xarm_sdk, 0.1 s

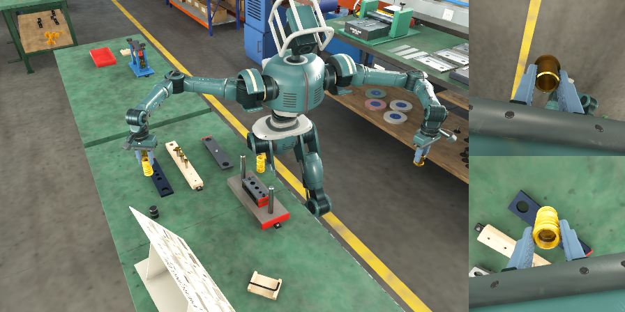R 149 -695 158, 0 -1 -100, -44 -90 1, 35. L 459 378 122, 0 0 -100, 25 -97 0, 29. Base. Camera 1389 -662 1067, -77 21 -61, 29 96 -4
right.set_servo_cartesian([148.8, -694.9, 157.7, 179.7, -0.4, -25.9])
right.set_gripper_position(271)
left.set_servo_cartesian([458.7, 377.8, 121.9, 180.0, 0.0, 14.8])
left.set_gripper_position(221)
base.move(0.0, 0.0, 0.0)

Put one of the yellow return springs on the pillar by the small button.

right.set_servo_cartesian([188.2, -643.0, 170.7, 180.2, -0.3, -28.9])
right.set_gripper_position(0)
left.set_servo_cartesian([458.6, 378.0, 122.0, 179.9, 0.0, 14.8])
left.set_gripper_position(6)
base.move(0.0, -0.3, 0.0)
